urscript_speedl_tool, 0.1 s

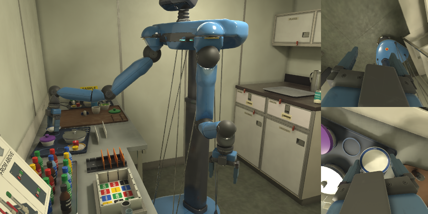R -667 515 1430, -12 99 -12, -71 0 70, 87. L 268 580 957, 0 100 0, -88 0 47, 94. Base. Camera 1445, 0 26 96, 100 1 0

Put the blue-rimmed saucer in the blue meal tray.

speedl(in_tool([-0.002, 0.003, 0.010, 0.00, 0.00, 0.00]), a=5) # right
rq_move(30) # right
speedl(in_tool([0.000, 0.000, 0.000, 0.00, 0.00, 0.00]), a=5) # left
rq_move(0) # left
set_base([0.000, 0.000, 0.00])
